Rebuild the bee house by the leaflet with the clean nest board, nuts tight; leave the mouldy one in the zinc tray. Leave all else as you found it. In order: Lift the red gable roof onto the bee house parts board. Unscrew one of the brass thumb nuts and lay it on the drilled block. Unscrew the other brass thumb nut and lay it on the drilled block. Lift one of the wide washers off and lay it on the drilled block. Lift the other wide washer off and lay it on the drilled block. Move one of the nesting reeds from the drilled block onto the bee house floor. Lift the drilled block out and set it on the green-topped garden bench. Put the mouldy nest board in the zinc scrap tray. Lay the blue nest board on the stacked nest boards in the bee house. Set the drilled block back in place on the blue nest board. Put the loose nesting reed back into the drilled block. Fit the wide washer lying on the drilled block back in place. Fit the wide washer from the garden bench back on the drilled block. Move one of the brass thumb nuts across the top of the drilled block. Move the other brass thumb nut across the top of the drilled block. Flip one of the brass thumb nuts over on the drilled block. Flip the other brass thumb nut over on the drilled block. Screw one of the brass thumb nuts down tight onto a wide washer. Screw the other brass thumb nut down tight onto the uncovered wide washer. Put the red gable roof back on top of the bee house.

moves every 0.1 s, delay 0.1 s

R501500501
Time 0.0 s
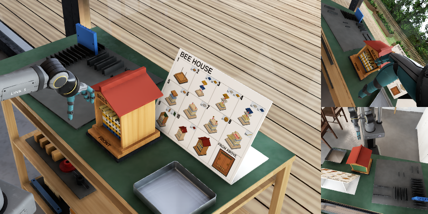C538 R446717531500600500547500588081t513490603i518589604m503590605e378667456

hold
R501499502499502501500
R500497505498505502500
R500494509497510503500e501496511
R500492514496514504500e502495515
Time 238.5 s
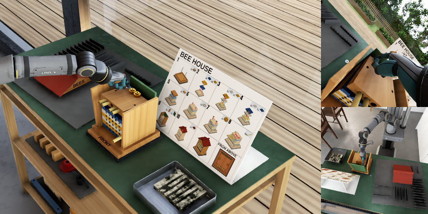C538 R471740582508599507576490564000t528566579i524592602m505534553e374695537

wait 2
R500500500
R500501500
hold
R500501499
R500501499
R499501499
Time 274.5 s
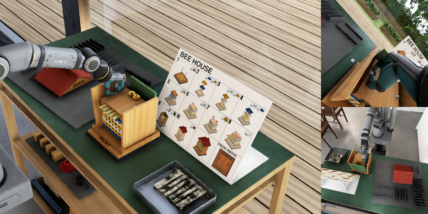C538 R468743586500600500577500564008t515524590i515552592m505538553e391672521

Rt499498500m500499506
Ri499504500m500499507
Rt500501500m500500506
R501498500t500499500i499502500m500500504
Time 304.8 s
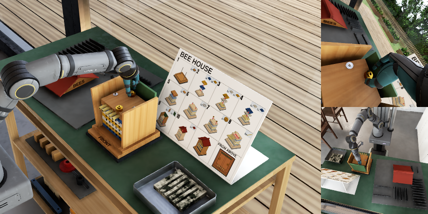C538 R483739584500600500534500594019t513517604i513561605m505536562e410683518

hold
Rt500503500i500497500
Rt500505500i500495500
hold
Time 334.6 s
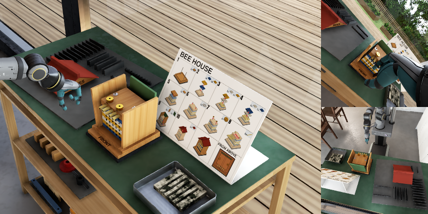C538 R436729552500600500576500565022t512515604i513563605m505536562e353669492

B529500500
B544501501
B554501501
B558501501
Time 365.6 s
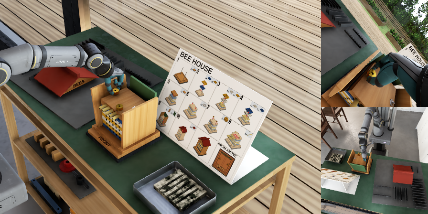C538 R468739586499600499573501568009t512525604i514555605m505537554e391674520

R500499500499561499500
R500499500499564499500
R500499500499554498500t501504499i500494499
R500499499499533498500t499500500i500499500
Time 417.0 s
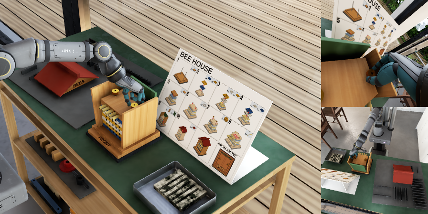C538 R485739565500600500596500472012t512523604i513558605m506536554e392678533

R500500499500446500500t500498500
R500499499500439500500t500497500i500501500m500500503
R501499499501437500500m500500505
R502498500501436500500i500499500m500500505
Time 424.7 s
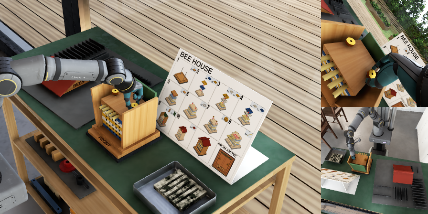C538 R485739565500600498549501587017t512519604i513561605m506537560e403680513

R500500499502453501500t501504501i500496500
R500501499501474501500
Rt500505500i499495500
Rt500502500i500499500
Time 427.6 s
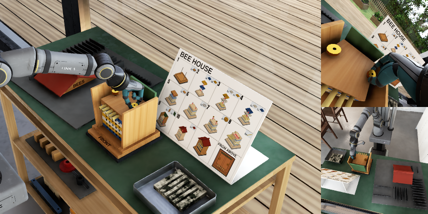C538 R485739566500600501588500547008t508525604i515554605m506538553e394675519

R500499499499517500500t512521492
R500499499500517500500
R500499499500500500500
hold
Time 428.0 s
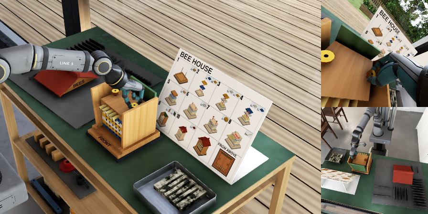C538 R485739566500600500596500528008t510525604i514554605m506538553e392674522

Rt512522492
hold
hold
Rt509521492
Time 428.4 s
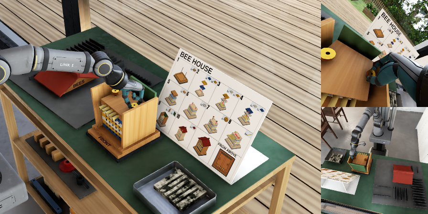C538 R485739565500600500593500536009t512525604i514555605m506538553e392674522

Rt504510497i500491497
R499500501500500500500t499500500i501500500
Rt499499500i500501500
R500500500500496500500t500498500i500501500
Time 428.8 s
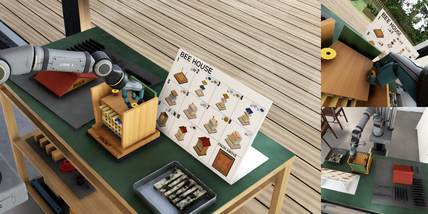C538 R485739566500600500593500536010t511524604i514556605m506538553e392674522

R500500500500481501500t501498500i500501500
R501500499500464500500t501497500i500502500
R501500499500452500500t501497500i501503500
R501498499501447499500
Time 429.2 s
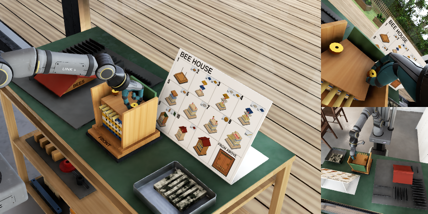C538 R485739566500600499581501559014t512522604i514559605m506538553e394675519

R501499500501446500500t500497500i500501500m500499503
R501499500502445500500t500498500i499500500m500499506
R501499500501445500500i498500500m500498506
R501499500501449500500t500503500i498499500m499500507
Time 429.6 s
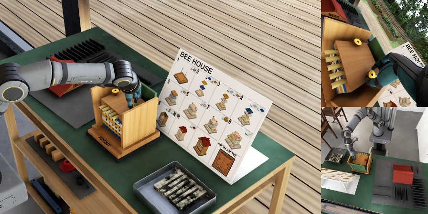C538 R485739566500600500529500596017t512519604i514560605m506537557e406682512

R500500499500465500500t500505500i499496500
R500501500500483501500i500495500
Rt500499500i500495500
Rt500502500i500498500
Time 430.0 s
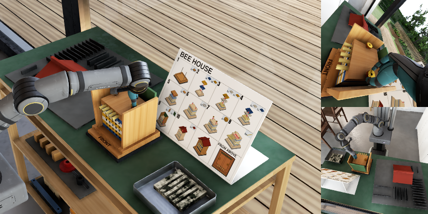C538 R485739565500600500490500599013t513521605i513557605m505536562e417693513

Rt501509498i501493498m500500499
Rt501513497i501490497m500500497
R500500500t501510498i501493498
Rt500511498i501492498m500500497
Rt500513497i501490497m500500497
R500500500500502500500
R500500501500512500500t501515496i502488496m500500497
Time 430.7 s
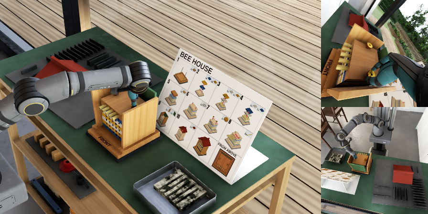C538 R485739565500600500490500600010t513522605i513554605m505537558e417694513

R501500500500524500500t501517495i502486496
R501499500500535500500t502518494i503485495m500500498
R501500500500541500500t503519494i502485495m500500498
R501500500500545500500t505520494i502483494m500500498
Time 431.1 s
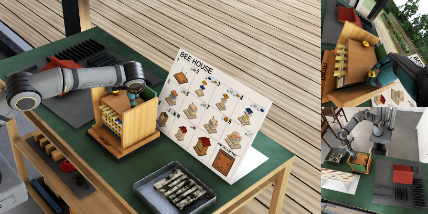C538 R485739566500600500513500599010t511523604i514554605m505537556e412687512

R500500500500546500500t506516495i501486495
R500500500500547500500t508518495i501485495m500501498
R500499500500546499500t509520494i501483494
R500499499500537499500t511521493i502482493
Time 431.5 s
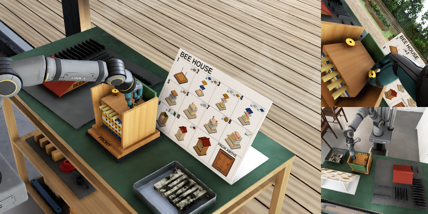C538 R485739566499600500563500578008t507524604i515553605m505537553e400678514

R500499499500527499500
R501500500500493500500t512521493
R500500501
Rt513520493i498480491
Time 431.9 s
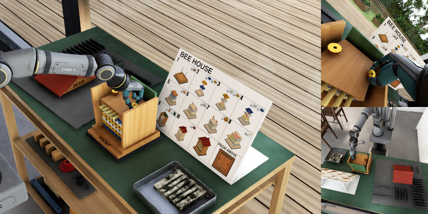C538 R485739566500600501584499554007t507525603i518553605m505538552e394675518

hold
Rt512521492i501481492
Rt508514496i502488496
R500500500500500501500t501504499i500497499
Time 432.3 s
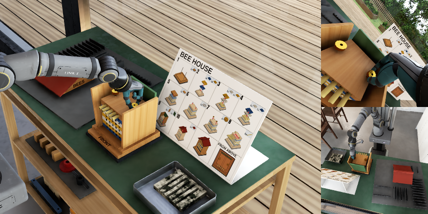C538 R485739566500600501577499564009t509524604i513553605m505538552e396676516

Rt499499500i499501500
Rt499499500i499501500
R500496499t501498500i500502500
R501483499t501498500i500502500
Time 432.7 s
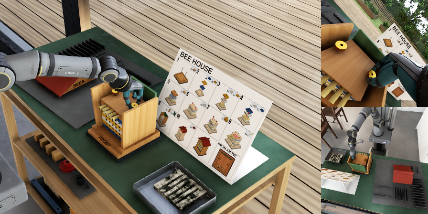C538 R485739566499600501576500565012t508522604i513555605m505538552e397676517

R503472496t502493500i500507500m500499502
R510469488t502493500i500507500m500499506
R518478478t503495500i500505500m500498506
R525495470499500500500m500499506
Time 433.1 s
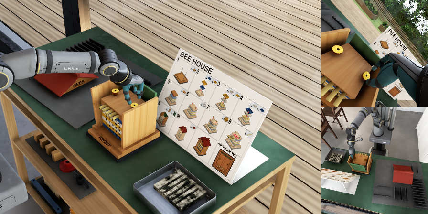C538 R486731565499600501577500564019t510517604i513561605m505537554e396675516

R524509471m500500505
R514517483
R503516497
R494510507t501500500
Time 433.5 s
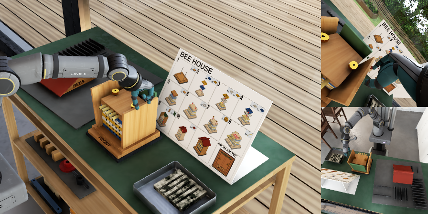C538 R494732555499600500577501564022t512515604i513563605m505536561e401678514

R492502510
R494491508
R497484509
R500482519
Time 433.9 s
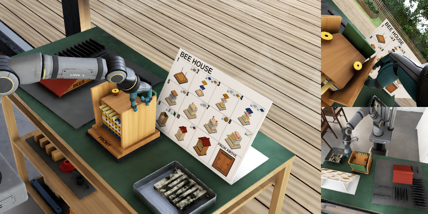C538 R491734558500600500577501564022t513515604i513563605m505536562e400677515

R500485534
R501492550
R500498559
R500505561
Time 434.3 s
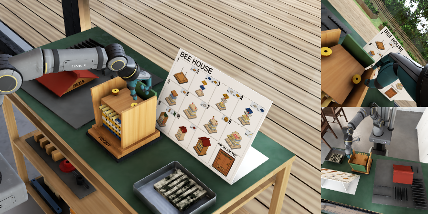C538 R491728568499600500577501564022t513515604i513563605m505536562e401679519

R499510553
R499516532
R497518512
R493513497
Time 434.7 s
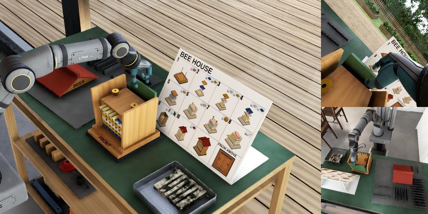C538 R491731586499600499577501564022t513515604i513563605m505536562e406685528

R491505492
R491496492
R491489495
R486483503
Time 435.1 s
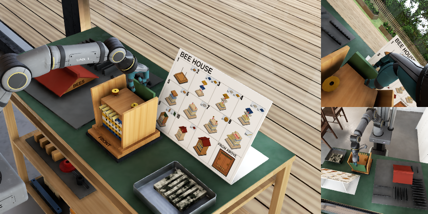C538 R488734585500600500577500564022t513515604i513563605m505536562e403683527

R477481510
R462486518
R449493522
R441499524
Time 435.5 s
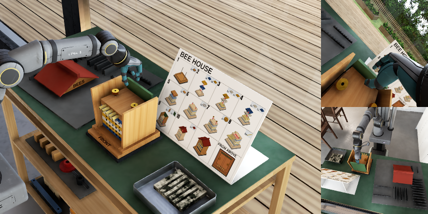C538 R481729588500600500577500564022t513515604i513563605m505536562e397679526

R444504522
R460513515
R477520508
R495518499
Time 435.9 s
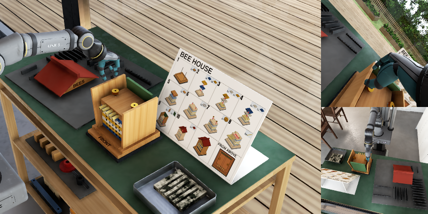C538 R462730595500600500577500564022t513515604i513563605m505536562e386673525

R504511493
R509503489
R508496490
R504484495
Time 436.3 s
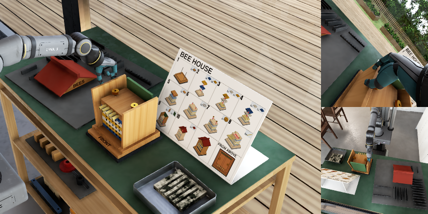C538 R461735594500600500577500564022t513515604i513563605m505536562e386672524

R501477499
R499481501
R500490501
hold
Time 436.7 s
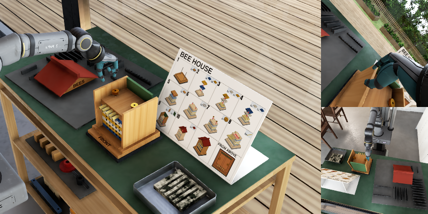C538 R462729593500600500577500564022t513515604i513563605m505536562e385672523

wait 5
R501500499
hold
hold
R501500500
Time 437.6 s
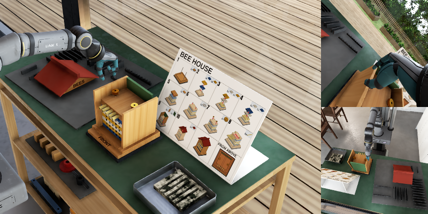C538 R462728593500600500577501564022t513515604i513563605m505536562e385672523

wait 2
R507500492
R516500481
R527500468
R534500459
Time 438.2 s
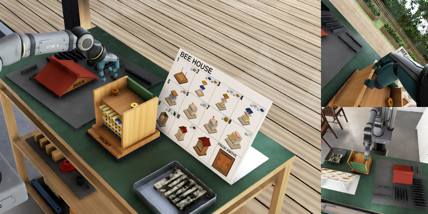C538 R464728591500600500577501564022t513515604i513563605m505536562e386672523

R538500454500501500500
R539500452
R540500452
R540500452
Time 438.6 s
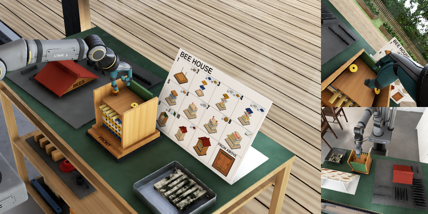C538 R476728576499600500577501564022t513515604i513563605m505536562e390673520

R539502454
R537504456
R527511467
R514518482
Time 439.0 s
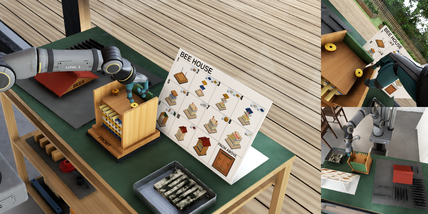C538 R490729560499600500577501564022t513515604i513563605m505536562e398677517

R502518498
R495511506
R493503509
R492498509
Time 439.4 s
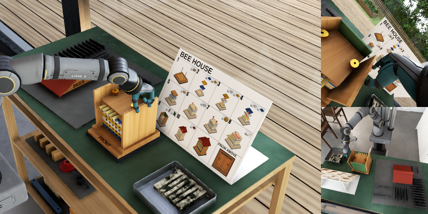C538 R493734556499600500577501564022t513515604i513563605m505536562e401678516

R495490506
R498480502
R501479499
R501486499
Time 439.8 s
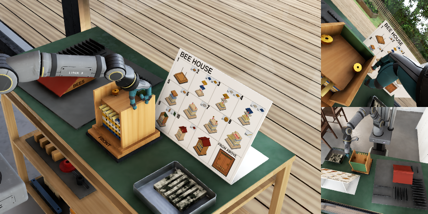C538 R491732558500600500577501564022t513515604i513563605m505536562e399677516

hold
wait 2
Ri500501500
Rt500496501i501505501m500500506
Rt500488502i501514502m499507524
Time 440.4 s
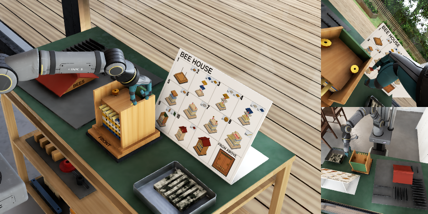C538 R491728558500600500577501564022t513515604i513563605m505536562e399677516

Rt500480500i504519500m498530539
Rt500479498i505520498m498550536
Rt500485497m499541521
Ri502507498m500527504
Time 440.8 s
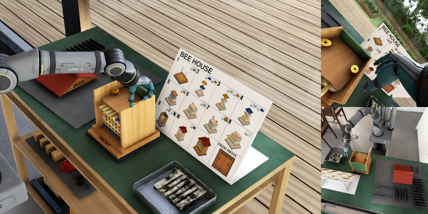C538 R491728558500600500577501564060t513498605i516582606m503559600e399677516

Rm501513499
Rm500508500
Rt500499500m500504500
hold
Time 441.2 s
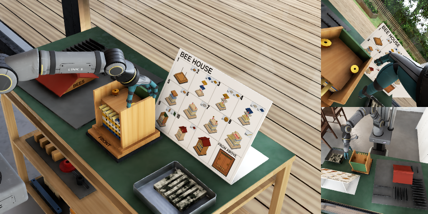C538 R491728558500600500577501564081t513490603i518586605m503588605e399677516

hold
R499498502t500502501i500501500m500499500
R491494510501499500500t500511501i500496500m500494500
R481488522502499501500t500517501i500490500m500488500
R467484536503499502500i500490500m500488500
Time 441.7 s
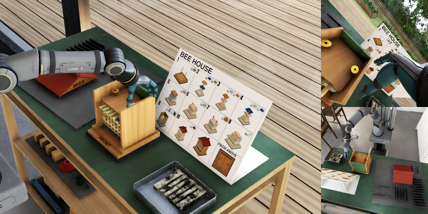C538 R491728559500600500577500564081t512492604i518585606m503588605e398677516

R458484546504499504500t500511500i500490499m500488500
R452489552505499505500t500512500i500490500m500488500
R451496555505498505500t500513500i500489500m500488500
R450500556505498505500i500488500m500488500
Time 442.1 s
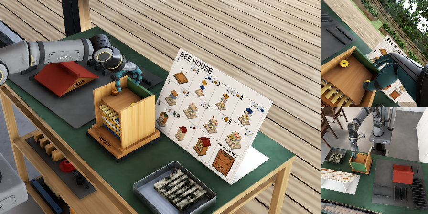C538 R477723573496600504576500565051t512509604i518571605m503573605e391673518

R450502555505498505500t500503500i500495500m500495500
R451503555506498505500t500502500i500495500m500495500
R451506556506498505500m500499500
R454510557505498505500t501509498i500493498m500497499
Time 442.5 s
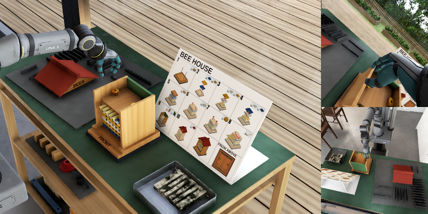C538 R459723593490599510575500566032t513517605i518562605m503563605e385671521

R456514558505498505500t500501500i500498500m500499500
R458518559505498505500t501509498i500494498m500496499
R460520559505498504500t500497501i500503501m500499501
R460521559505499504500
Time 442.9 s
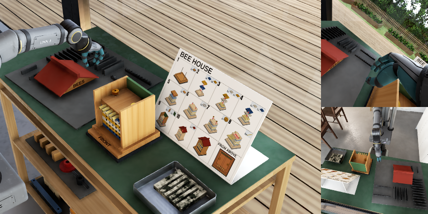C538 R443727614484597516573501568024t513522604i518557605m503560605e384672526

R461522559505499504500
R460522559505499504500
R461522559505498504500
R460523559505498504500
